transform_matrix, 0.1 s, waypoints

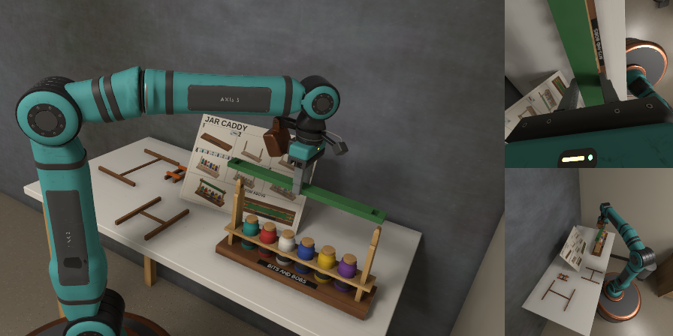R 395 -386 266, 0 1 -100, -100 -2 0, 37. Camera -428 -718 735, 78 45 -44, 54 -84 10
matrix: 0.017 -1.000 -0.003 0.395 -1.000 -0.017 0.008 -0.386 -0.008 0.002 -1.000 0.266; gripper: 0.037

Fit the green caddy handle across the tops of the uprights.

matrix: 0.034 -0.999 -0.005 0.394 -0.999 -0.034 0.003 -0.403 -0.003 0.005 -1.000 0.256; gripper: 0.000
